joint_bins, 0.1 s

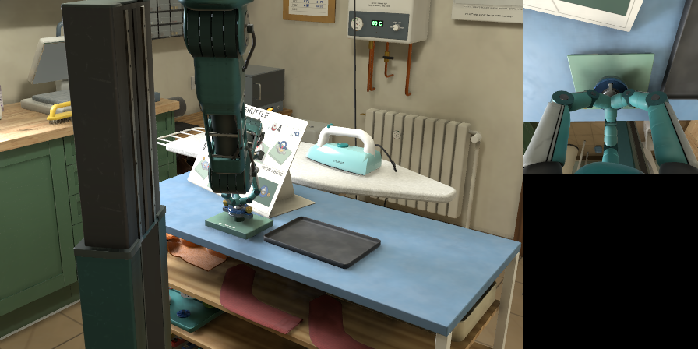R joints -91 18 85 19 -67 151, 35 461 67, 0 1 -100, 48 -88 -1, 0, tips 0 -8 136, 6 4 137, -7 4 137. Torso joints 812. Base. Camera 307 -1081 691, -13 94 -32, 99 14 1

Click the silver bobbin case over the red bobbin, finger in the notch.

128 128 127 128 128 128 0 128 128 128 128 128 128 128 128 128 128 128 128 128
